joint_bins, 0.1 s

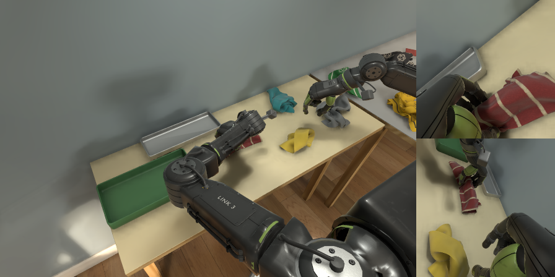R joints 43 68 -38 116 82 -63 -11, 450 -256 920, 7 0 -100, 66 75 5, 17, tips 15 24 124, 15 69 125, 7 43 74, -10 40 66, -21 39 59. L joints 74 17 -93 86 39 -73 81, 555 13 807, -1 0 -100, -100 -4 1, 33, tips 16 -24 124, 21 -71 125, 4 -72 124, -13 -68 122, -28 -70 109. Torso joints 378. Base. Camera 53 390 1515, 59 -32 -74, -50 -87 -2

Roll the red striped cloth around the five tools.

128 128 128 128 128 128 128 45 128 128 128 128 128 128 128 128 128 128 128 128 128 128 128 128 127 129 125 129 130 125 41 128 128 128 128 129 128 128 128 128 128 128 128 128 128 128 128 128 128 128
